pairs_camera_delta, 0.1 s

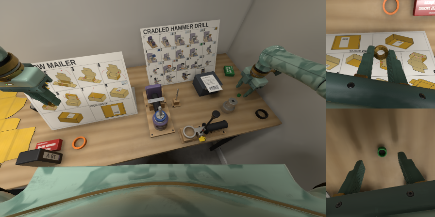R 436 -101 652, 0 51 86, 23 84 -49, 60. L -366 -24 385, 1 52 86, -100 -3 3, 23. Base. Camera 557, 0 -51 -86

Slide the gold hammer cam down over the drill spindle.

R: position x=+0 y=+0 z=+0 rotation rx=+0.0 ry=-0.1 rz=+0.0 | L: position x=+46 y=-23 z=-7 rotation rx=-0.1 ry=+0.0 rz=-0.1 grip=-23 | base forward=+0 left=+0 turn_left=+0.0
